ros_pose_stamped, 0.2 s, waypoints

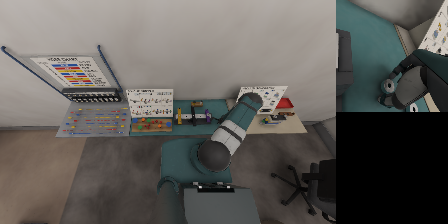R 442 -342 9, 0 0 -100, 73 -69 0, 24, tips 15 20 124, 15 74 125, 7 43 74. Head 0 62. Camera 4 173 1037, 47 0 -88, 0 -100 0
pose: {position: {x: 0.4424, y: -0.3425, z: 0.0090}, orientation: {x: 0.919, y: 0.395, z: 0.000, w: 0.000}}
gripper: {position: 0.0236}
thumb: {thumb_x: 0.0150, thumb_y: 0.0200, thumb_z: 0.1243}
index: {index_x: 0.0149, index_y: 0.0738, index_z: 0.1251}
middle: {middle_x: 0.0066, middle_y: 0.0434, middle_z: 0.0742}
head: {pan: 0.001, tilt: 1.083}

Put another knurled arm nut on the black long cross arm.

pose: {position: {x: 0.4425, y: -0.3424, z: 0.0092}, orientation: {x: 0.918, y: 0.397, z: 0.000, w: 0.002}}
gripper: {position: 0.0096}
thumb: {thumb_x: 0.0152, thumb_y: 0.0293, thumb_z: 0.1243}
index: {index_x: 0.0149, index_y: 0.0637, index_z: 0.1251}
middle: {middle_x: 0.0065, middle_y: 0.0442, middle_z: 0.0728}
